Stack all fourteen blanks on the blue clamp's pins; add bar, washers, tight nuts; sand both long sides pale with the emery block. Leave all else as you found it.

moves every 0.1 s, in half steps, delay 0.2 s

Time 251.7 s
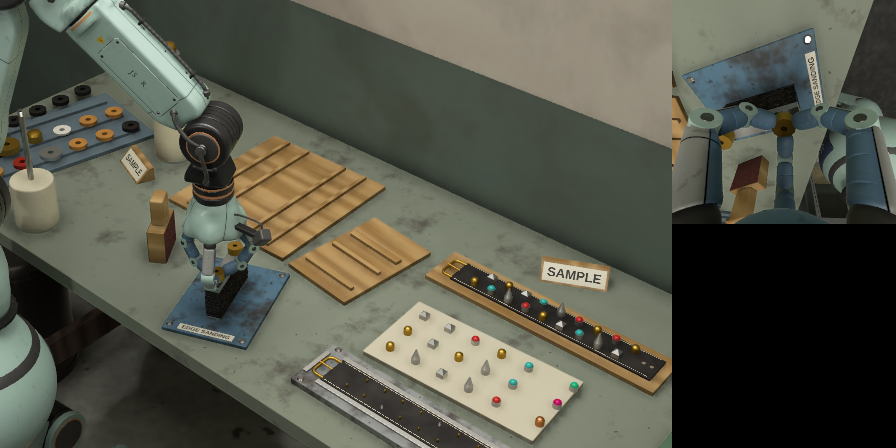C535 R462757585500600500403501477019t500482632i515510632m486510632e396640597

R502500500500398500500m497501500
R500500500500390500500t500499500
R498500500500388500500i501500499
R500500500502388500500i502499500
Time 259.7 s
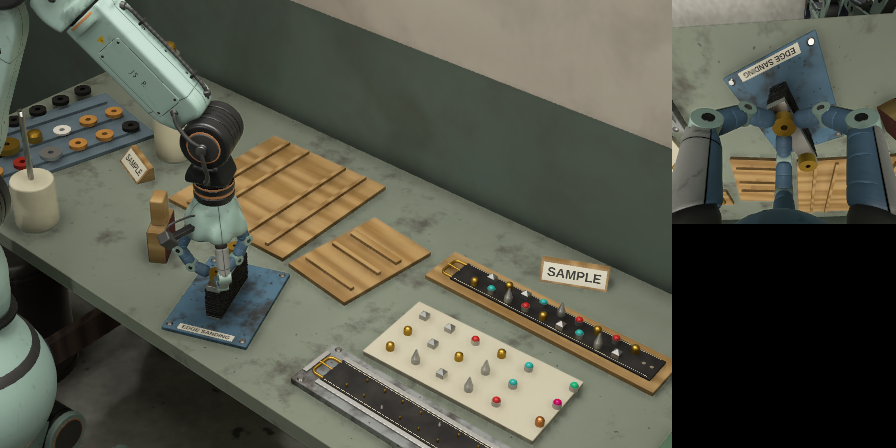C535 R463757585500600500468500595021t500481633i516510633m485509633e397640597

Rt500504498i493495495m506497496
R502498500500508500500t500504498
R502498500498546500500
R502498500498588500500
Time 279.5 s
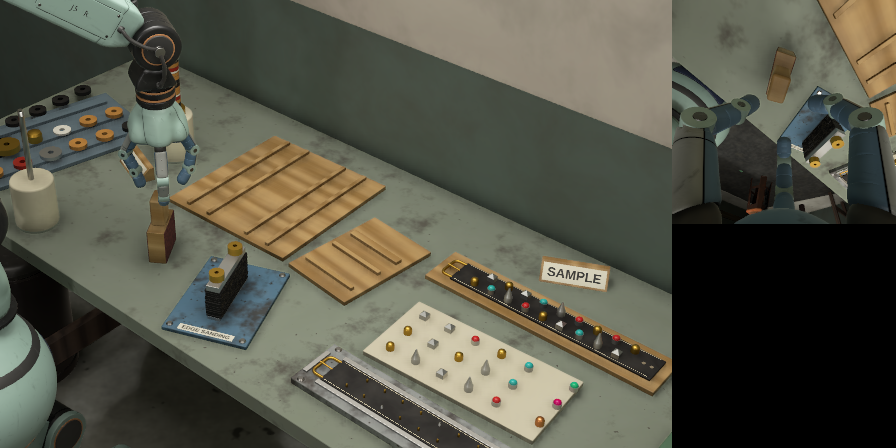C535 R437740622500600499596500471058t500463647i532518647m468519647e369635592

R489504517500478500500
R495502507
hold
hold
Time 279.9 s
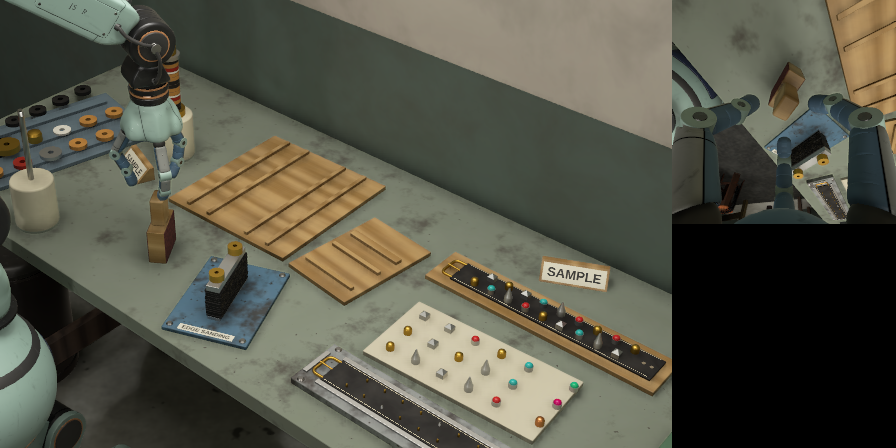C535 R434742627500600499600500491058t500463647i532518647m468519647e369635591

R500518498500502500500
R499538496500504500500
R500544498
R502540500t500507500i495497500m505497500
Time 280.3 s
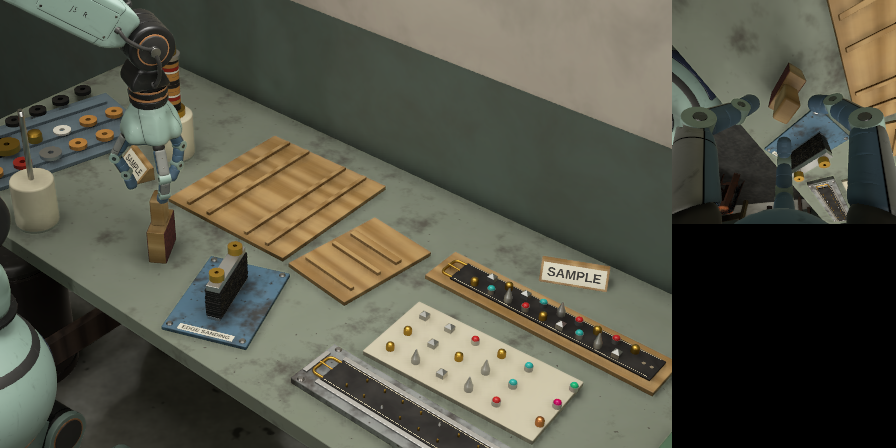C535 R434746626500600499599500489058t500463647i532519647m468519647e371635592

R500524500t500513500i490494500m510494500
R500510500t500513500i490494500m510494500
Rt500514500i489494500m511494500
Rt500513500i498499500m500500499
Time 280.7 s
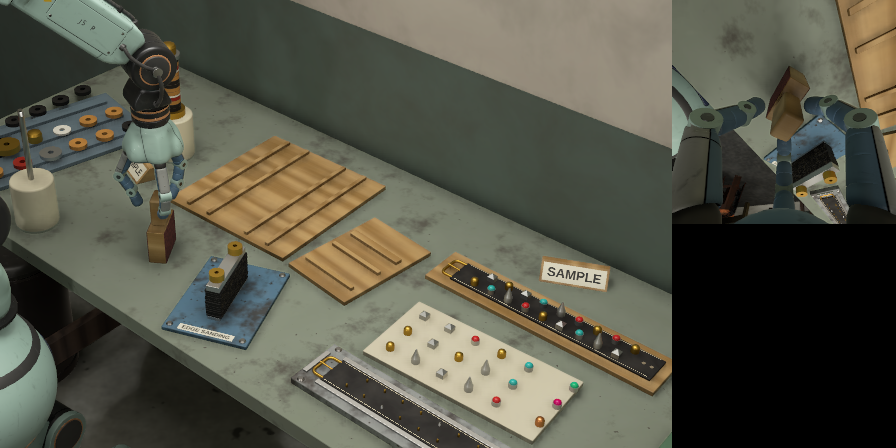C535 R434751626500600499599500489043t500472647i526515647m474515647e374636594

Rt500506499i497499499m503499499
R500502500t500503496i489496495m511495495
Rt500509492i479489489m523488489
Rt500518489i470484482m531483482
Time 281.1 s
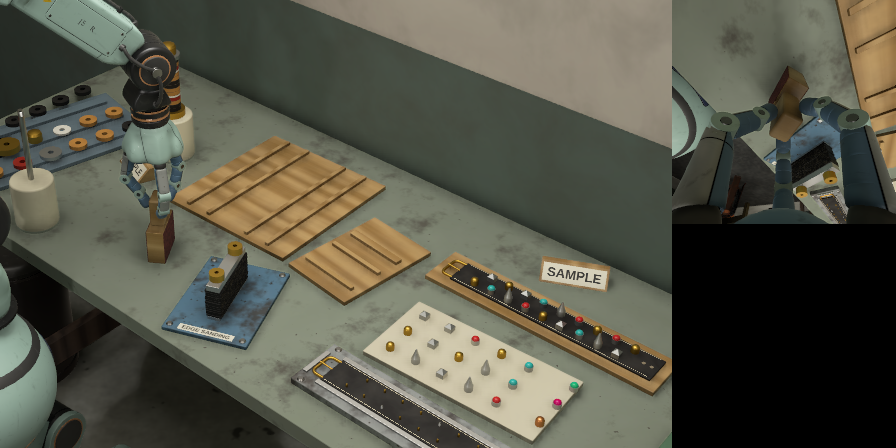C535 R434751626500600499599500489032t500483647i524513647m475513647e374636594

R500498500m531485482
R500490500i470487483
R502478498500502500500t500513493m531488483
R509466494500504500500i470489483
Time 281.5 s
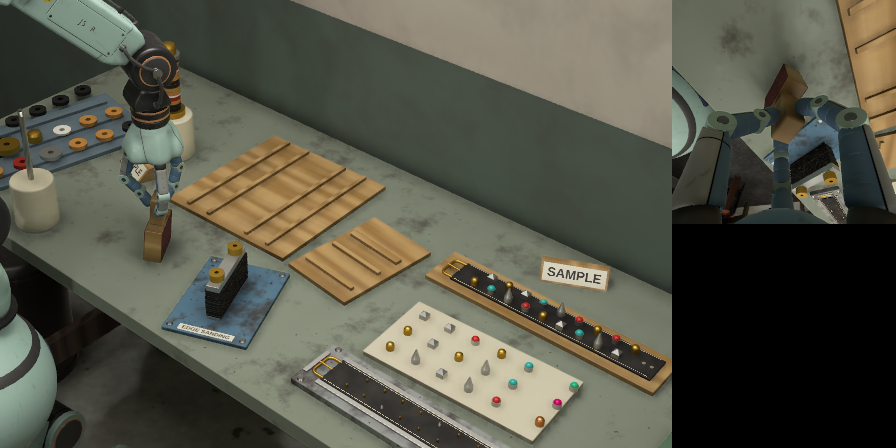C535 R434751626500600499599500489026t500487643i523509646m477509646e375636594

R523458491500508500500m531489482
R543460483500518500500
R560468475500524500500
R558480476500522500500t500512493i469490483m532489482
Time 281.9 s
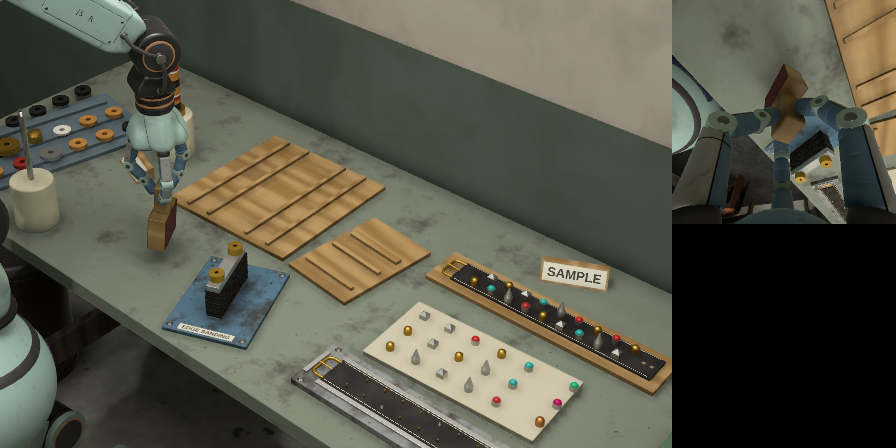C535 R438744625500600500599500484025t500487643i523509646m477509646e372635593

R545488480500518500500
R522494489
hold
R500498500
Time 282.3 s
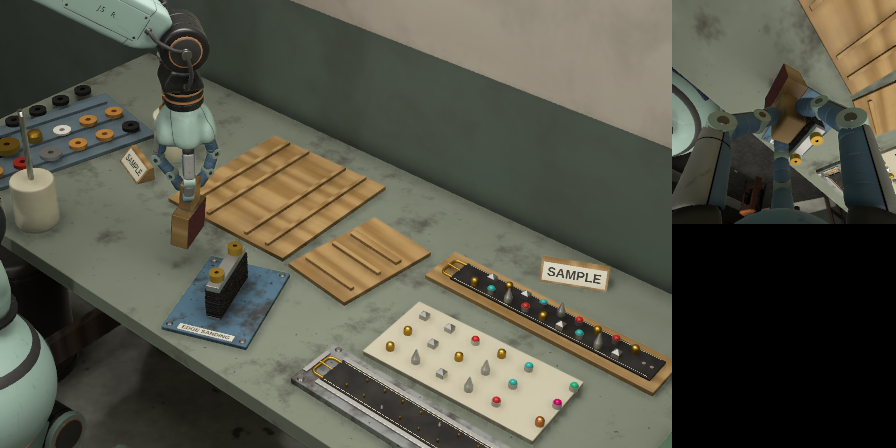C535 R449740620500600500595501469025t500487643i523509646m477509646e376636596

Rt500511494i468490482m533490481
R502500498500500498500
R514500479497500495500
R526502460496502491500
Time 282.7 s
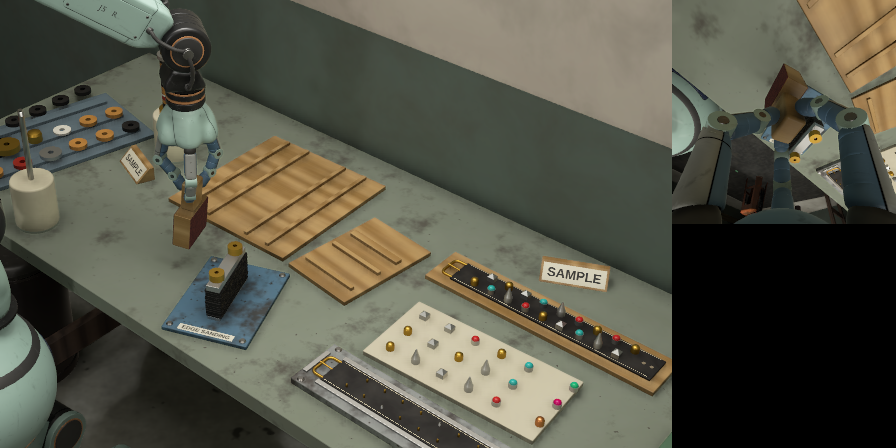C535 R449740620500600500595500469025t500487643i523509646m477509646e377636597

R534510448493502487500
R535520444493500485500t500510495i467491482
R523534454493500487500
R512544469495500487500
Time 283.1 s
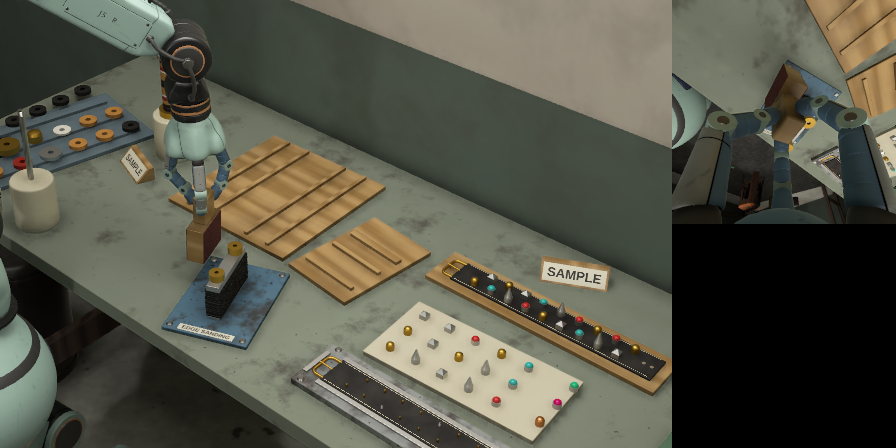C535 R455741611507600496595492468025t500487643i523509646m477509646e377636597

R511536483494500483500t500509495
R514520489494500483500
R505506485496500489500i467491481m534490480
R494500473t500508496i466491481
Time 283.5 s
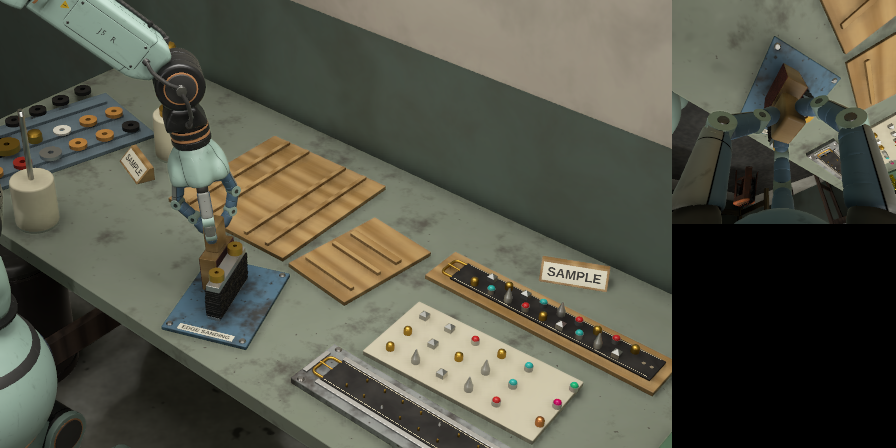C535 R459749605518598493593480469025t500487643i523509646m477509646e379636598

R482498444499500496500
R475498417t500507497i467492482
R471498410
R476500425
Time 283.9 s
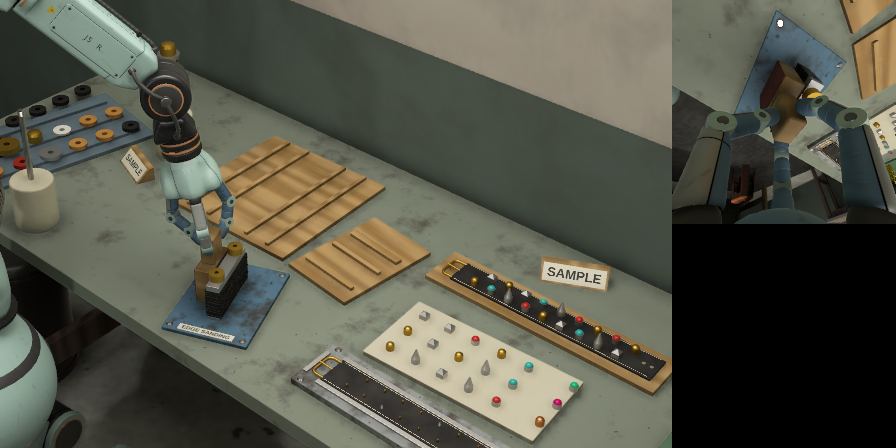C535 R457749596522597492592476469025t500487643i523509646m477509646e376636597

R495500485
R516500550t500506498i466492481
R530500586
R534500595498500498500
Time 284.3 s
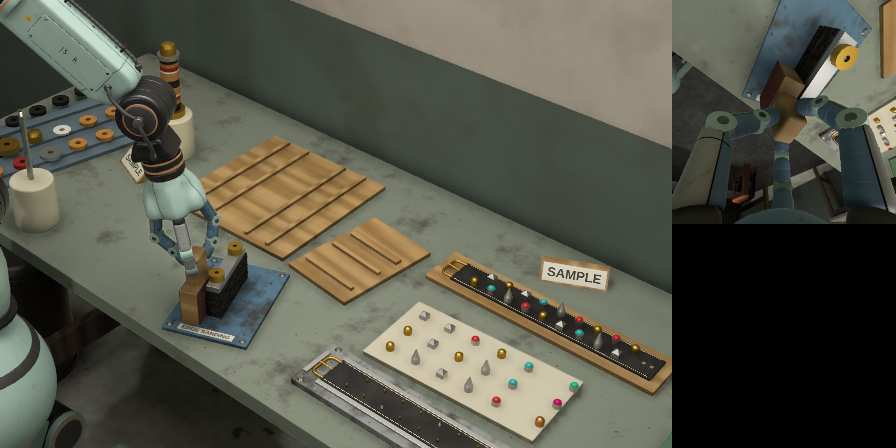C535 R454749587522597492592476469025t500487643i523509646m477509646e371636599

R531498590i466493481
R526500576t500506498m534491480
R506500517
R484500452502500498500
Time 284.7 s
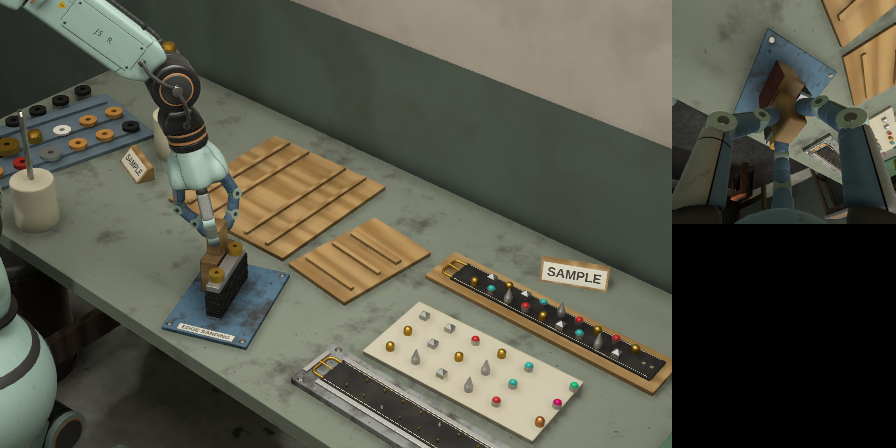C535 R460749606522597490592476470026t500487643i523509646m477509646e378636597

R472498416m535491479
R470498406t500505497
R472498412
R476500425t500505498i466494481
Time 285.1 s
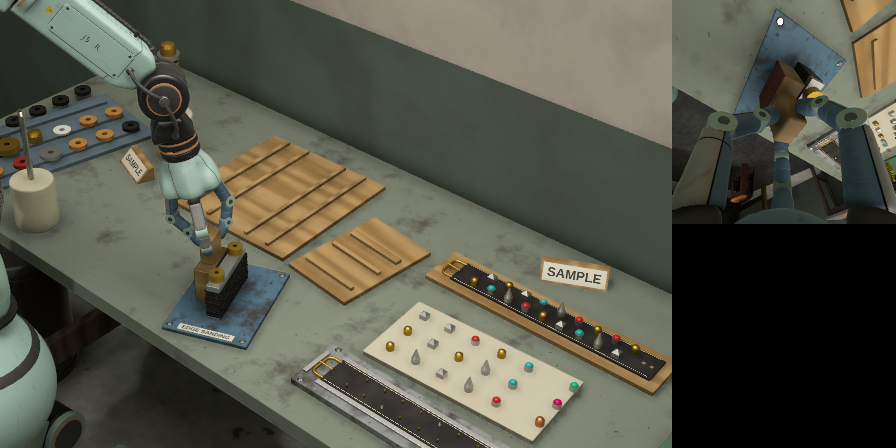C535 R457749596523597491592475469026t500487644i523509646m477509646e375636597

R495500485
R519500551498500498500t500504499
R530500586
R532500594
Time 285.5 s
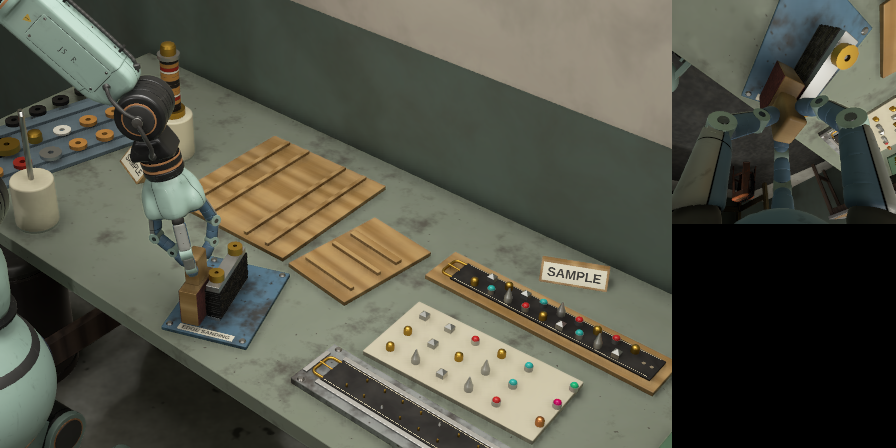C535 R454749587523597491592475469026t500487644i523509646m477509646e371636599

R531500590i465494481
R526500574m535492479
R505500515502500498500
R484498450
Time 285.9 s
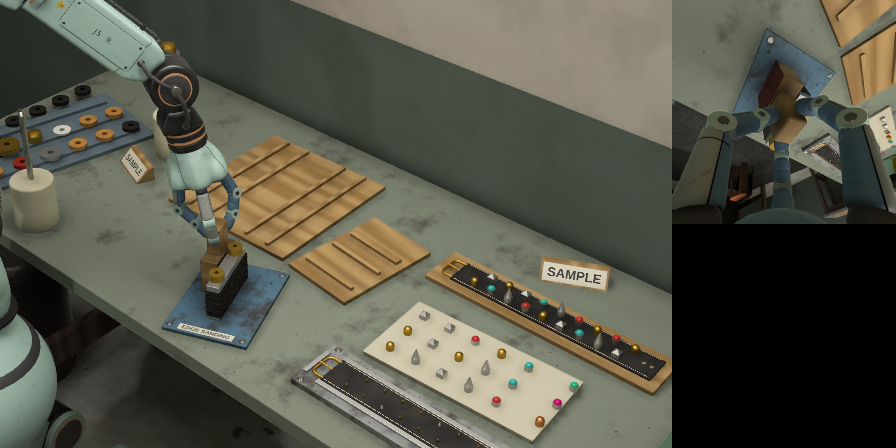C535 R461749606523597490592475470026t500486644i523509646m477509646e378636597

R472498414
R468500406t500504499
R469500410i465495481
R476498425t500503499
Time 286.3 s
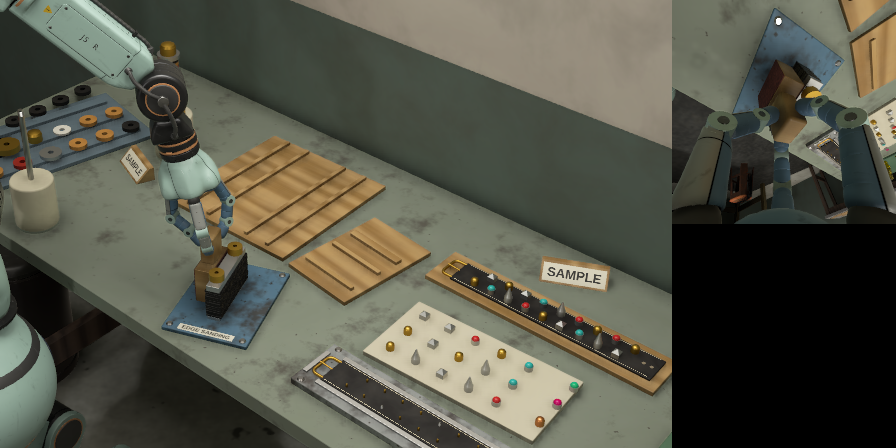C535 R456749593524597491592474470026t500486644i523509646m478509646e373636597

R497500486498500498500
R518500549
R530500586m536492479
R531500592
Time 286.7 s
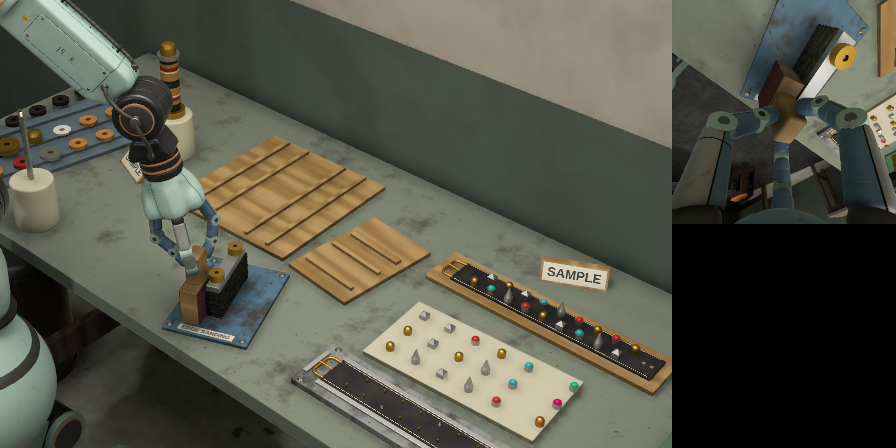C535 R454749587525596491592474470026t500486645i523509646m478509646e370636598

R529500590500500498500
R524500575
R505500515
R486498450
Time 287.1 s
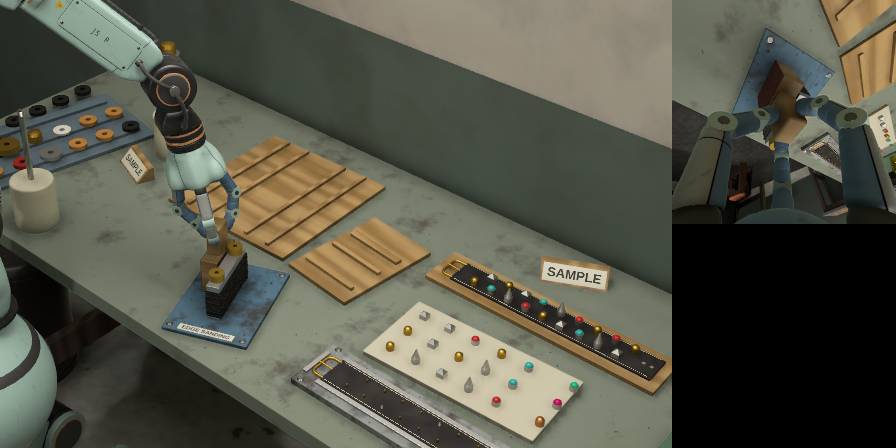C535 R460749606525596490592473470026t500486645i523509646m478509646e377636597

R472498414
R470498414
R483500446
R494500481
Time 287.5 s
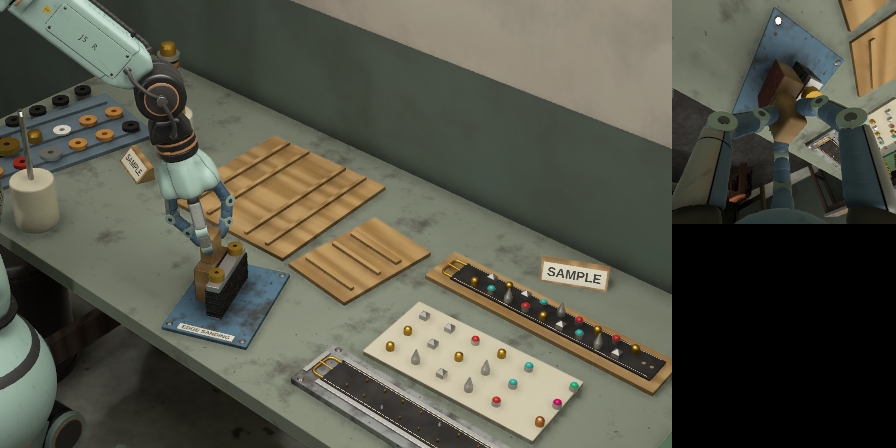C535 R457749596525596491592473470026t500486645i523509646m478509646e374636597

hold
Rt500503499
R499500494
R493500477
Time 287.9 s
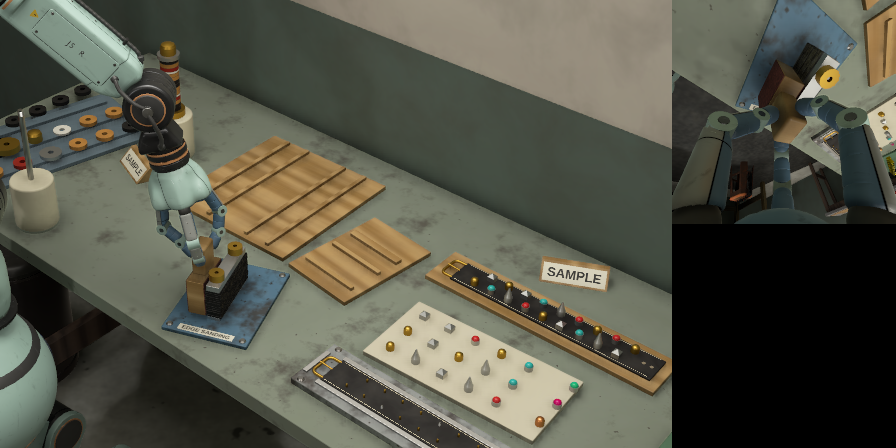C535 R456749591525596490592473470026t500486645i523509646m478509646e371636597

R493500477
R498498488
hold
hold
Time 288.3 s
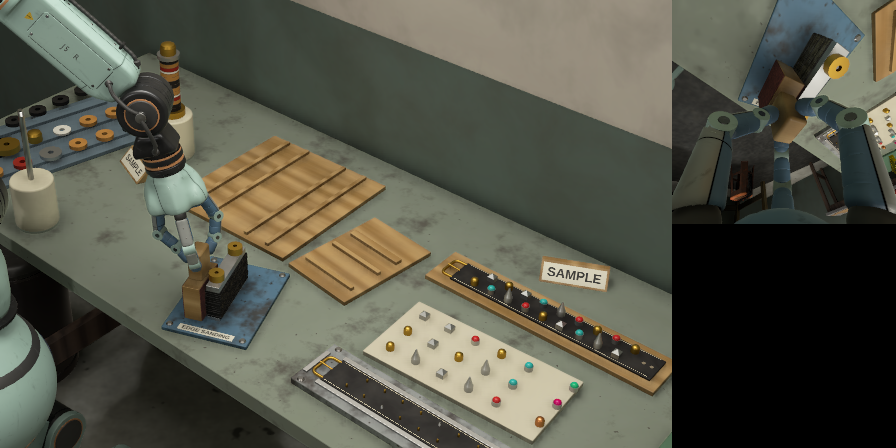C535 R454749588525596490592473470026t500486645i523509646m478509646e370636598

hold
R515502544499502496500
R530504588
R536504605499500496500
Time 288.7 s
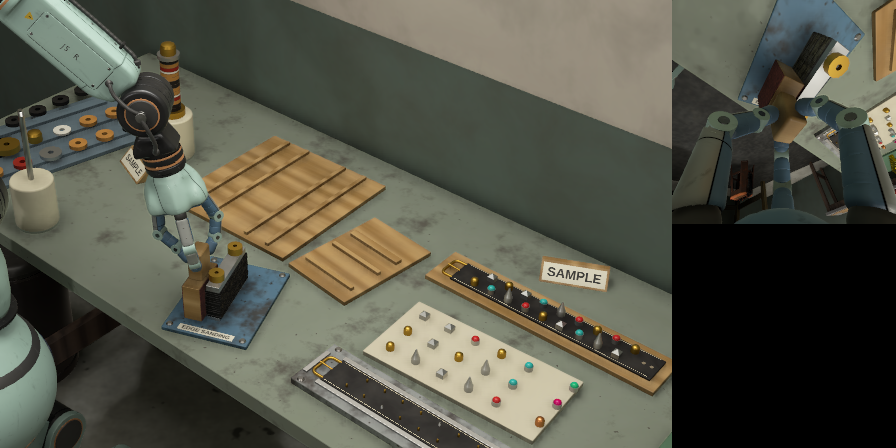C535 R455749589525596490591473470026t500486645i523509646m478509646e370636598

R531502592
R510500527
R487498456502500500500
R472498414
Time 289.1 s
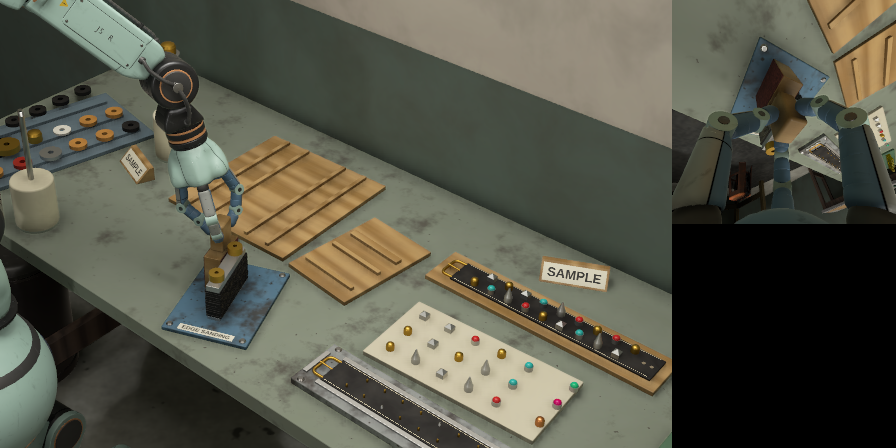C535 R461750608527596489591471470026t500485645i523509646m478509646e378636597

R468498406502500500500
R471500408500500502500
R476500425
R497500486
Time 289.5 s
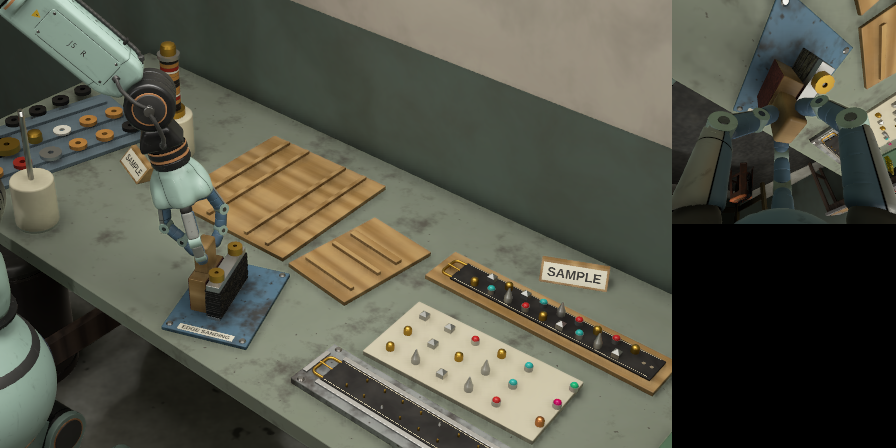C535 R455750591526596491591472469026t500485645i523509646m478509646e372636597

R517500552
R530500586498500498500
R531500592
R529500592499500496500
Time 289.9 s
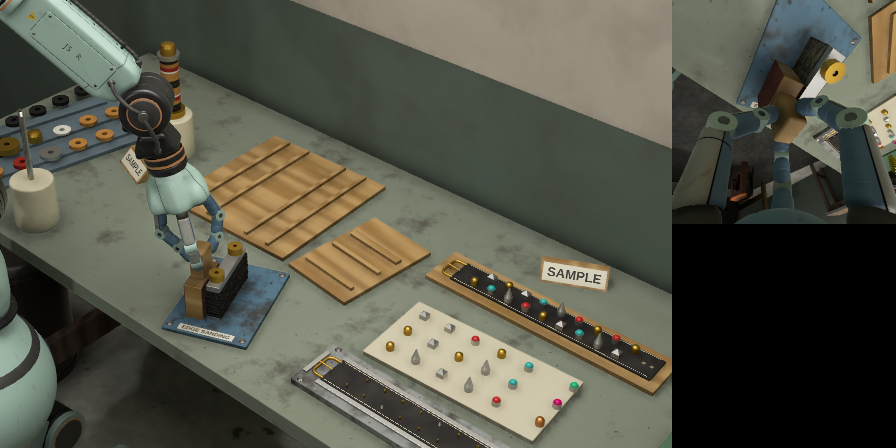C535 R456750592526596490591473470026t500485645i523509646m478509646e371636598

R526500576
R506500517
R484500450502500500500
R472498412
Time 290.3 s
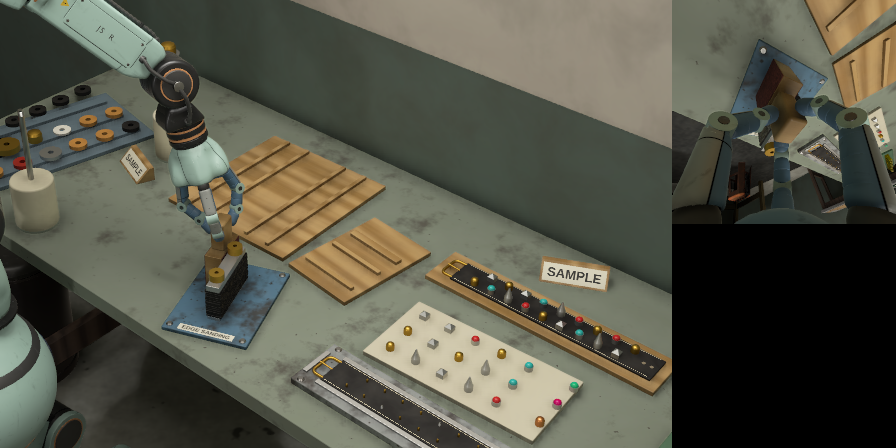C535 R461750608527596489591471470026t500485645i523509646m478509646e379636597

R470498404500500502500
R471498410
R477498427
R495500485
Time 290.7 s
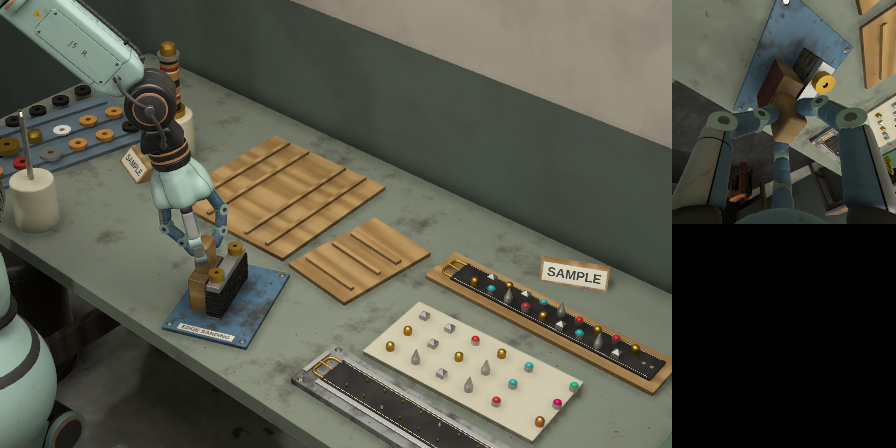C535 R456750591526596491591472470026t500485645i523509646m478509646e372636597

R516500550
R530500584
R532500594500500498500
R531500592499500496500
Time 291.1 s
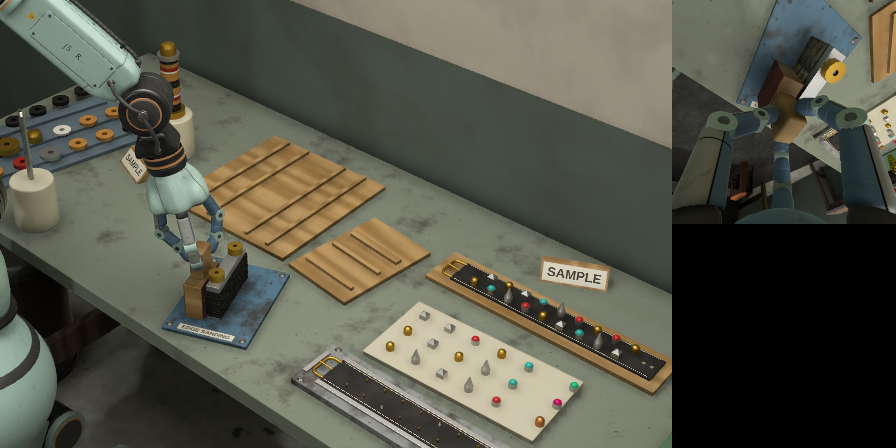C535 R456750592526596490591472470026t500485645i523509646m478509646e371636598

R526500574
R505500515
R484500450502500500500
R472498414
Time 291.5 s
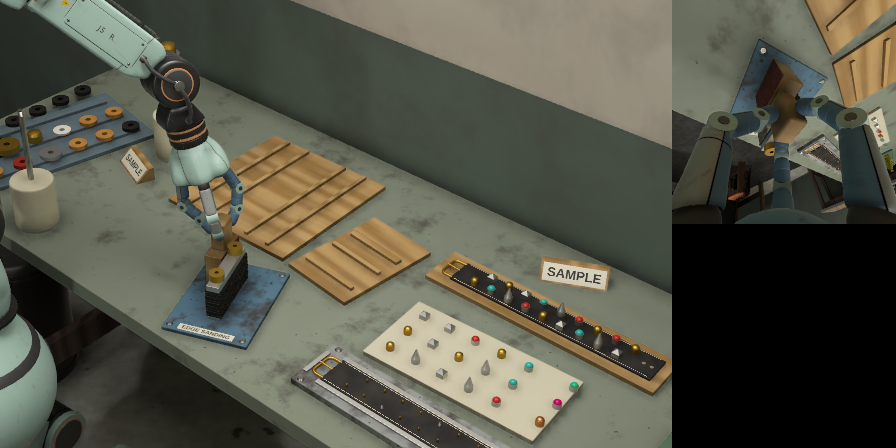C535 R461750608527596489591471470026t500485645i523509646m478509646e379636597

R470498406502500502500
R471498408
R476498425
R495500487
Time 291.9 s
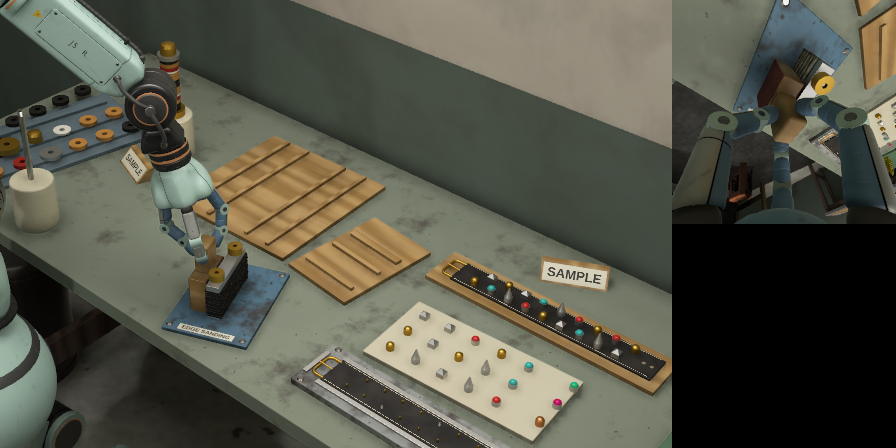C535 R456750591526596491591473470026t500485645i523509646m478509646e372636597

R516500550
R530500584498502498500
R531500592
R524500579500500498500i464496481
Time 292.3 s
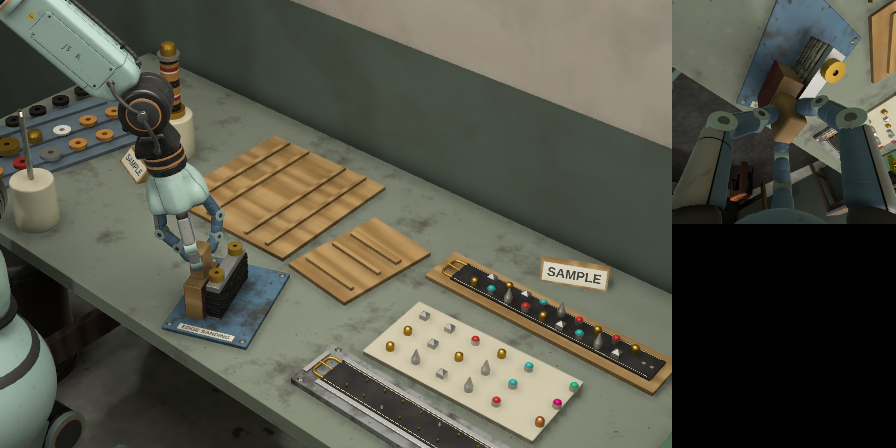C535 R456750592526596490591472470026t500485645i523509646m478509646e371636598

R518496560
R503474544503500505500
R489450537507500515500
R498450547508500517500
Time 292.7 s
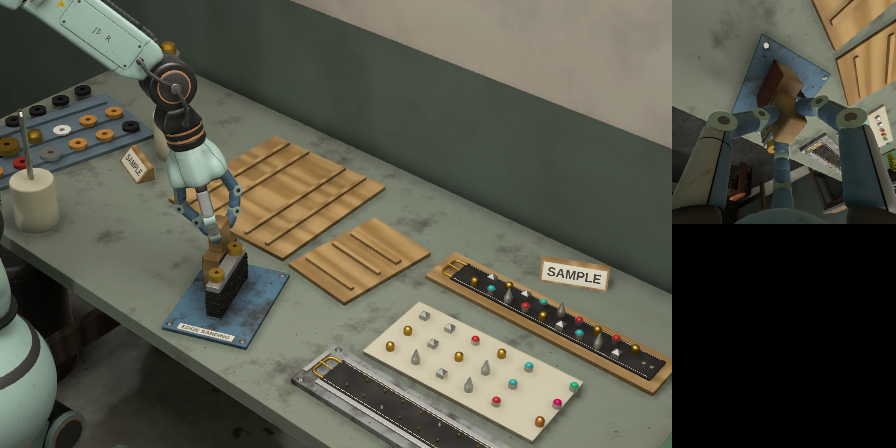C535 R460749607526596489591472469026t500485645i523509646m478509646e377636597

R515468560506500517500m536493479
R523484561505500515500
R521490551504500511500
R512494528
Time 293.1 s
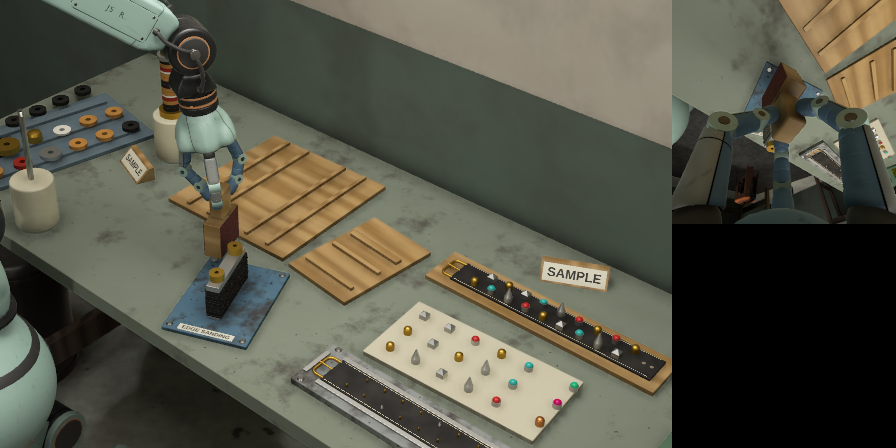C535 R462740620513599494594486468026t500486645i523509646m478509646e382637598

hold
hold
R500500500
R499500496
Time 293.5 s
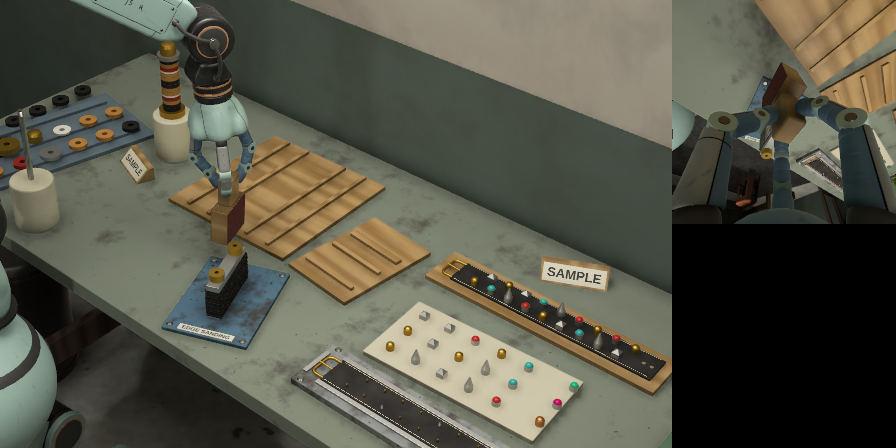C535 R463739623510599495594489468026t500486645i523509646m478509646e385637600

R490502473500498498500
R481504449499498496500
R474510432499500494500
R475518430498500492500
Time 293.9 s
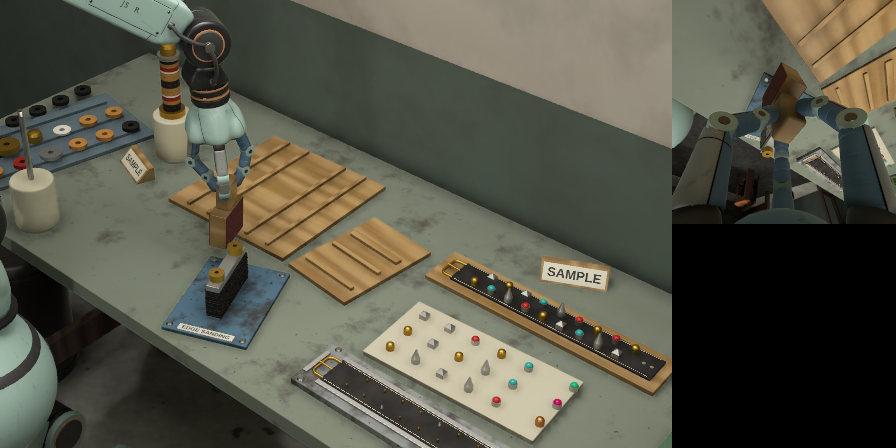C535 R462740620511599495594488469026t500486645i523509646m478509646e383637599

R485536446498498490500
R493546465496498489500
R499532484t500502499
Rt500514490i471487483m529487483
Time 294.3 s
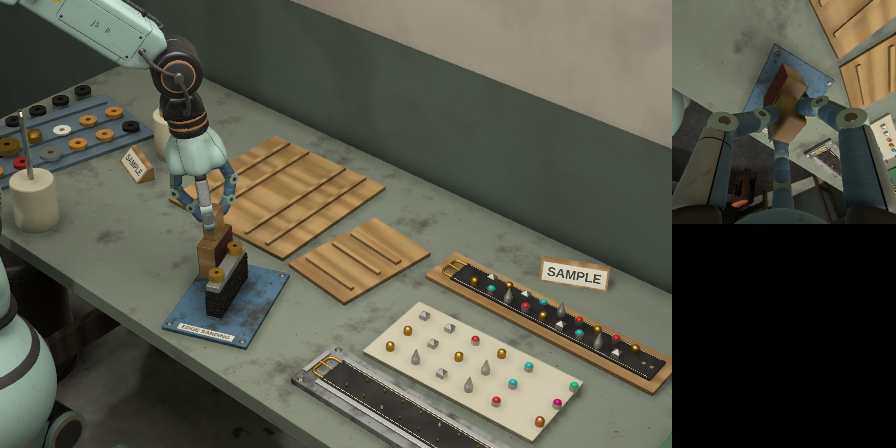C535 R458746607518598494593481470026t500487644i523509646m478509646e376636597

Rt500513491
R500498500m530488483
R502500500500500498500t500510494i470489483m530489483
R509504496496502491500
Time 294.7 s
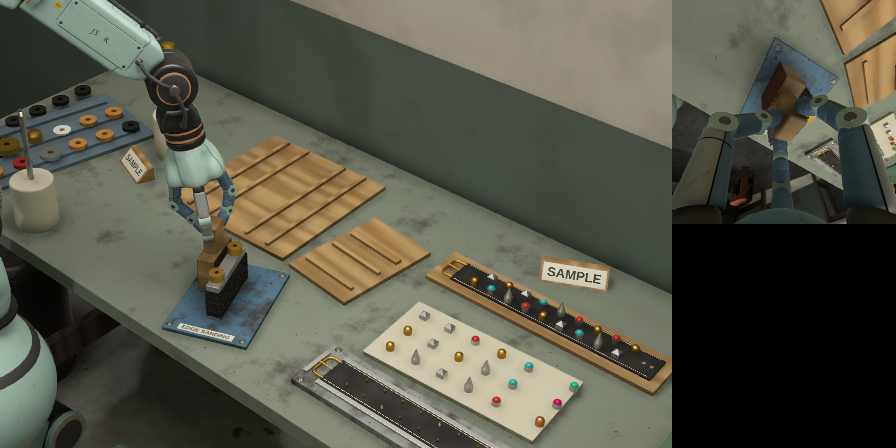C535 R458749605520598493593479470024t500489642i523508645m477507645e377636597

R513508493495500485500
R505506485498500488500
R494500471
R484500442500500500500
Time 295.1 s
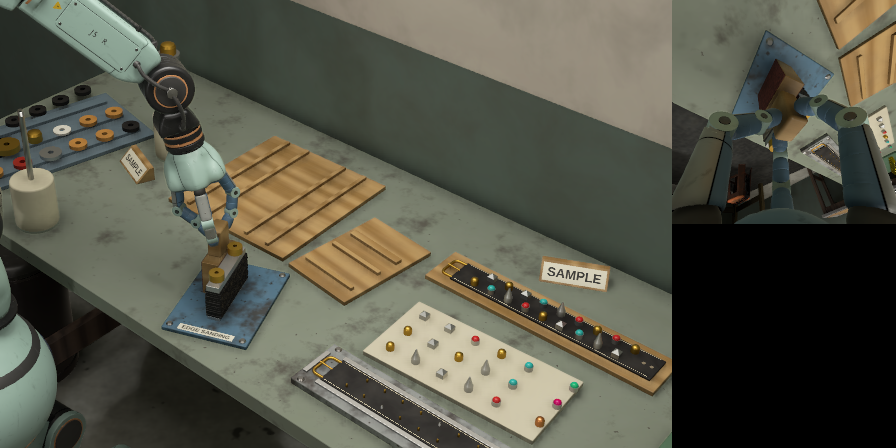C535 R460750604526596491591472471023t500489642i523507645m477507645e377636597

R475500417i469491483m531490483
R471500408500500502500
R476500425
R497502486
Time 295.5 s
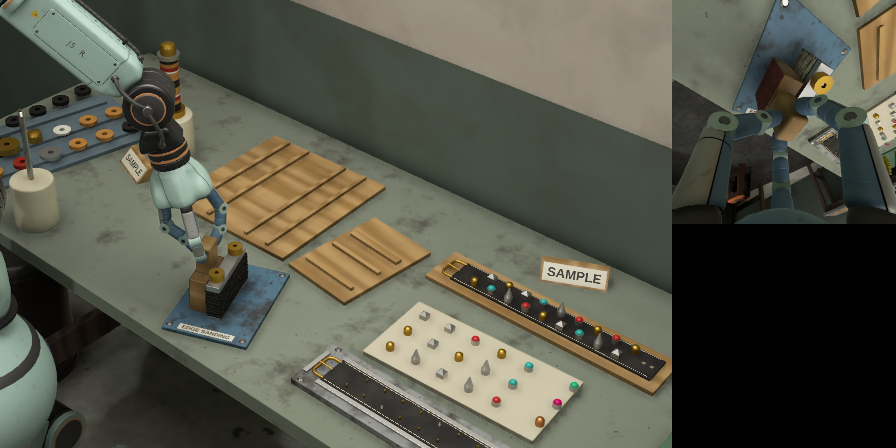C535 R455749591527596491591472470023t500490642i523507645m477507645e371636597

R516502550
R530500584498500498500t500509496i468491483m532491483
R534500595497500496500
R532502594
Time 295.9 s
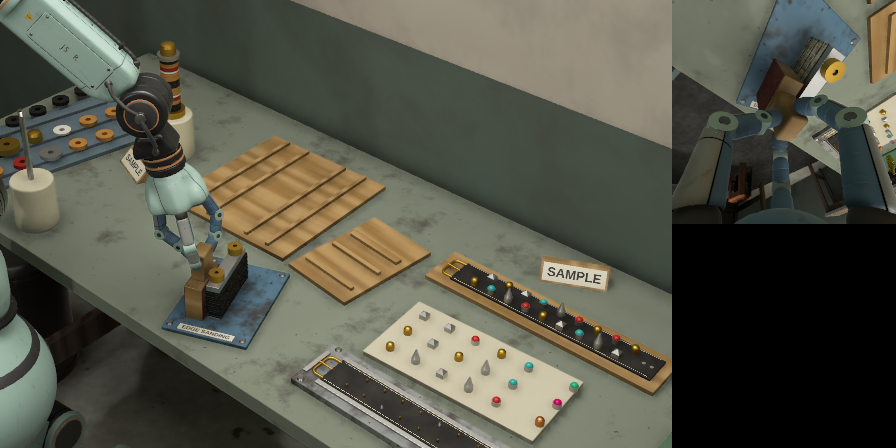C535 R456750591526596491591472470023t500490642i523507645m477507645e371636598

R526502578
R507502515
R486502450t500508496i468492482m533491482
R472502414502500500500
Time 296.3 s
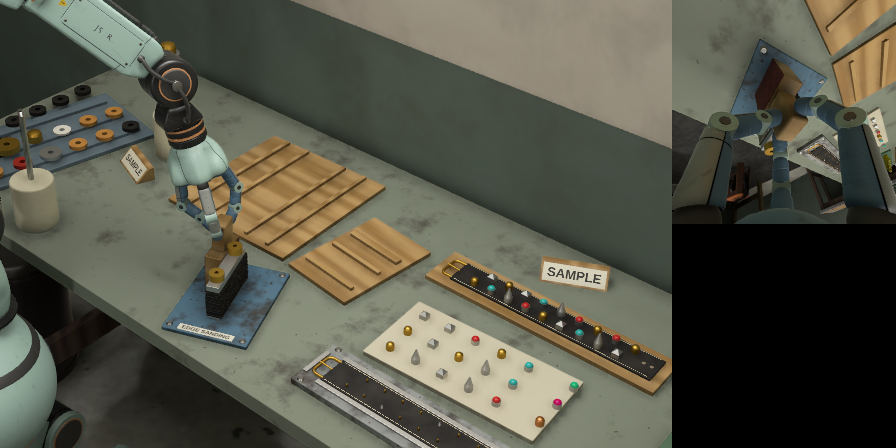C535 R461749607527596490591471471023t500490642i523507645m477507646e378636597

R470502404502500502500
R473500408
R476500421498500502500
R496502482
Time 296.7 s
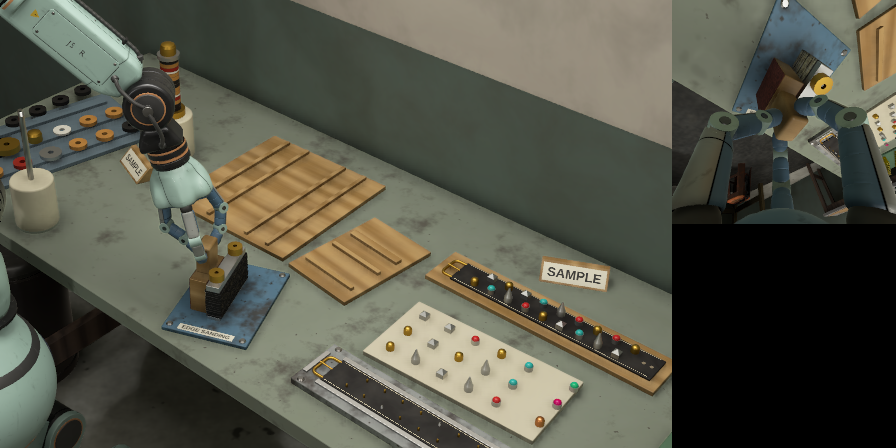C535 R455749589527596492591472470023t500490642i523508645m477507645e370636598

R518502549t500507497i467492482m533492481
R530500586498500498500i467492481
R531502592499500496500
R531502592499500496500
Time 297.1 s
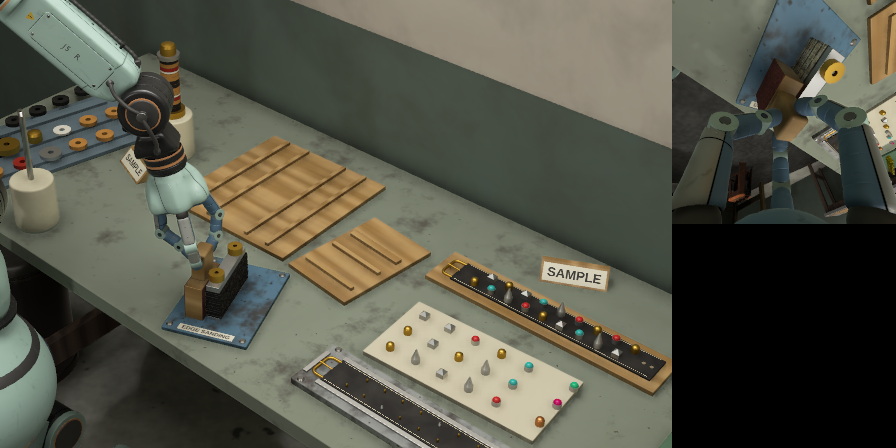C535 R456749591526596491592472471023t500490642i523508645m477507645e371636598

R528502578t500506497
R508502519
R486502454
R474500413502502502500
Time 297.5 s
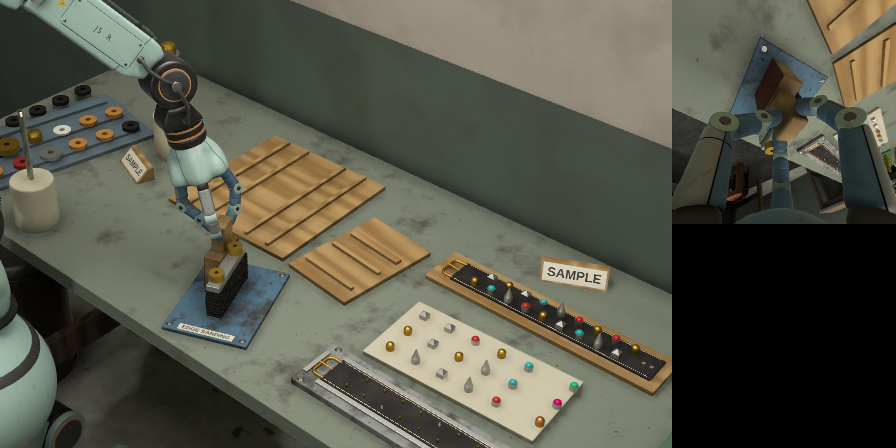C535 R461749608527596489591471471023t500490642i523508645m477507645e378636597

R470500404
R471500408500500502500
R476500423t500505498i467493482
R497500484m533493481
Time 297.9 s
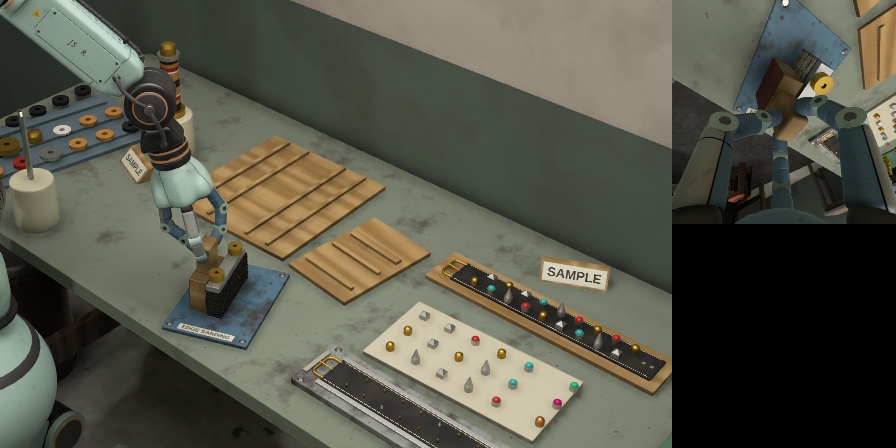C535 R456749591526596491591472470023t500490642i523508645m477507645e372636597

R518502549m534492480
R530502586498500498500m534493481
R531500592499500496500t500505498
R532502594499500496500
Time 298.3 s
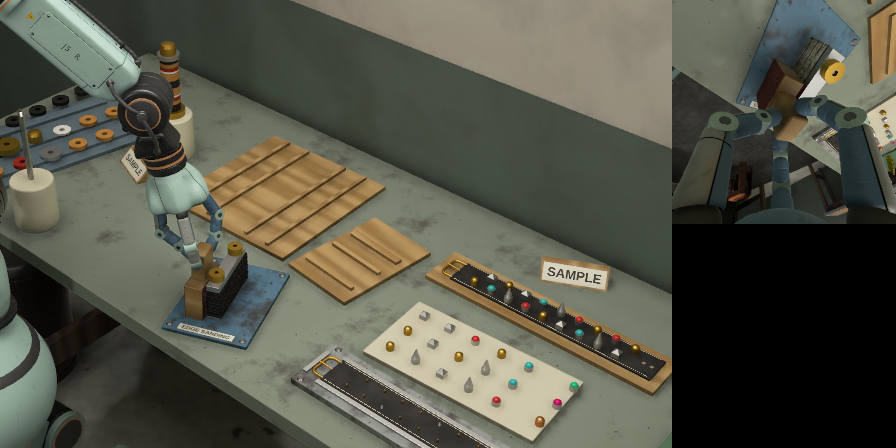C535 R456749591526596490591472471023t500489642i523508645m477507645e371636598

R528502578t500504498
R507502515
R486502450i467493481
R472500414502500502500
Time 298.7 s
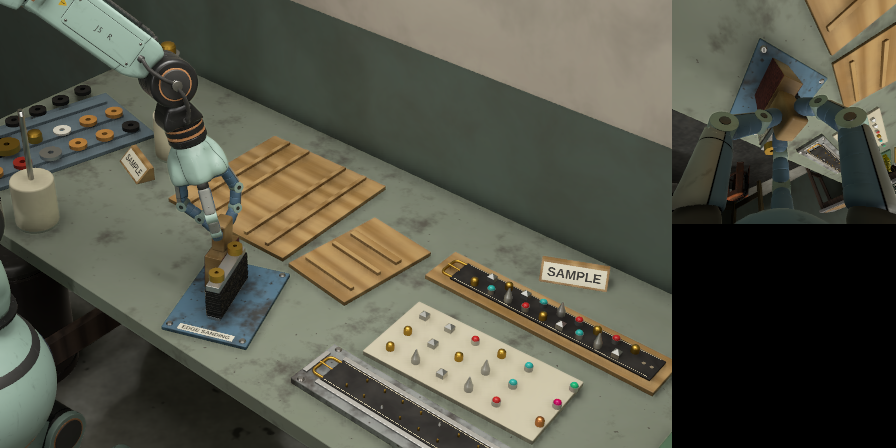C535 R461749608528596489591471471023t500489642i523508645m477507645e378636597

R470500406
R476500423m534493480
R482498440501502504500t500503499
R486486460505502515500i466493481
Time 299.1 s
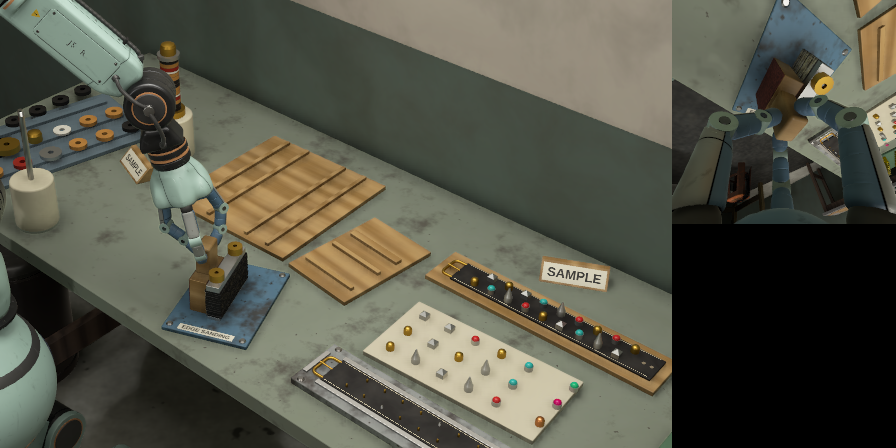C535 R456749591527596491591472471023t500489642i523508645m477507645e372636597

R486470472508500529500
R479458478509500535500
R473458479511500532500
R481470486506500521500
